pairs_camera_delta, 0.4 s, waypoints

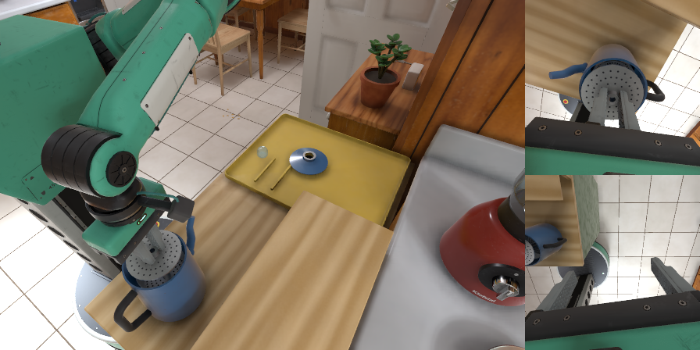R -316 198 172, 2 67 74, -40 68 -61, 110. L -184 126 462, 3 68 73, -39 68 -62, 17. Base. Camera 1459, -2 -67 -74

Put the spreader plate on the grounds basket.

R: position x=+1 y=-1 z=+0 rotation rx=-0.1 ry=+0.0 rz=+0.0 | L: position x=-2 y=+1 z=-1 rotation rx=+0.4 ry=-0.3 rz=+0.3 grip=-16 | base forward=+0 left=+0 turn_left=+0.0
